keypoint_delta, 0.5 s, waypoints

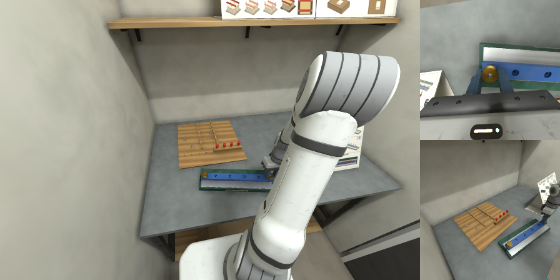R 291 616 426, 0 100 1, -99 0 -13, 29. Base. Camera 692, 0 67 74, 100 0 0

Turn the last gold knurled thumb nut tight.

R500500500473500461526500539 B500500500
